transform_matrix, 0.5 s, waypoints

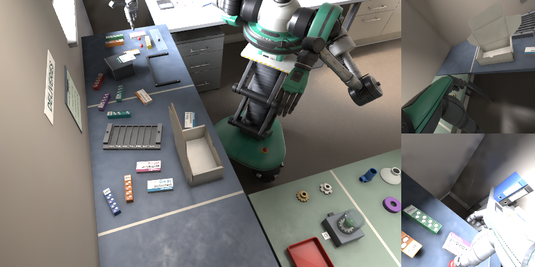R 147 -839 80, 0 2 -100, -59 -81 -1, 85, tips 15 -3 124, 21 97 125, 4 98 125, -12 98 122, -28 99 105. L 422 206 213, 0 0 -100, -100 0 0, 96, tips 15 12 123, 21 -106 124, 4 -106 125, -12 -107 122, -28 -104 102. Base. Camera 1207 335 922, -53 -34 -78, -54 84 1
right matrix: 0.808 -0.589 -0.001 0.147 -0.589 -0.808 0.016 -0.839 -0.011 -0.012 -1.000 0.080; gripper: 0.085; thumb: 0.015 -0.003 0.124; index: 0.021 0.097 0.125; middle: 0.004 0.098 0.125; ring: -0.012 0.098 0.122; little: -0.028 0.099 0.105
left matrix: 0.000 -1.000 -0.001 0.422 -1.000 0.000 0.000 0.206 0.000 0.001 -1.000 0.213; gripper: 0.096; thumb: 0.015 0.012 0.123; index: 0.021 -0.106 0.124; middle: 0.004 -0.106 0.125; ring: -0.012 -0.107 0.122; little: -0.028 -0.104 0.102
base: 0.000 0.000 0.000

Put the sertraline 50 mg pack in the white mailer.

right matrix: 0.808 -0.588 0.011 0.149 -0.589 -0.808 0.013 -0.838 0.001 -0.017 -1.000 0.046; gripper: 0.068; thumb: 0.015 0.006 0.124; index: 0.021 0.087 0.125; middle: 0.004 0.089 0.125; ring: -0.012 0.089 0.122; little: -0.027 0.088 0.110
left matrix: 0.000 -1.000 0.000 0.422 -1.000 0.000 0.000 0.206 0.000 0.000 -1.000 0.213
